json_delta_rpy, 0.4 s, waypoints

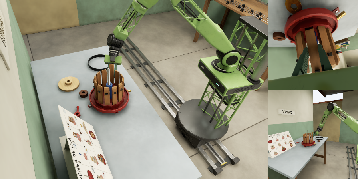R 907 -58 931, 29 74 -61, -93 37 0, 29. Base. Camera 1133 938 1819, -26 -66 -70, -95 31 7

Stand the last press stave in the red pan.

{"arm": {"position": {"x": 2.6, "y": 3.6, "z": -2.6}, "rotation": {"roll": 0.0, "pitch": 0.0, "yaw": 0.5}, "grip": 0.14}, "base": {"forward": 0.0, "left": 0.1, "turn_left": 0.0}}
